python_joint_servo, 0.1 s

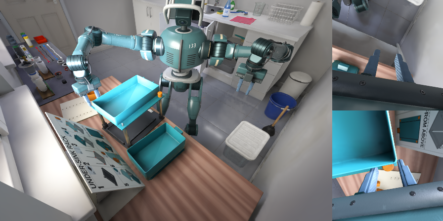R joints 124 56 -123 82 -71 89 -42, 500 -390 220, 0 0 -100, 88 -47 0, 42. L joints 118 72 -91 115 109 -110 21, 359 330 278, -1 0 -100, 42 91 0, 33. Torso joints 313. Base. Camera 1009 68 742, -69 -12 -71, -17 98 0
right.servo_j([2.170, 0.975, -2.144, 1.426, -1.247, 1.560, -0.724])
right.gripper.move(0.042)
left.servo_j([2.062, 1.257, -1.594, 2.001, 1.911, -1.914, 0.372])
left.gripper.move(0.033)
torso.move(0.313)
base.move(0.000, 0.000, 0.000)

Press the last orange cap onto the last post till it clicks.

right.servo_j([2.227, 1.009, -2.122, 1.435, -1.237, 1.636, -0.758])
left.servo_j([2.062, 1.257, -1.594, 2.002, 1.911, -1.914, 0.374])
